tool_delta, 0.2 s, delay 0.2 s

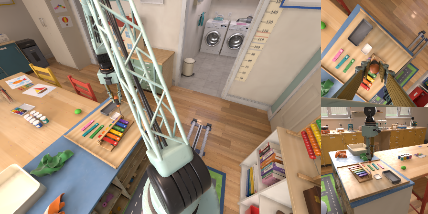R -337 639 753, 0 100 0, 99 0 10, 32. Camera 1648, 0 69 72, 100 0 0

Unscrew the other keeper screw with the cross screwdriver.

R499500494500500501468
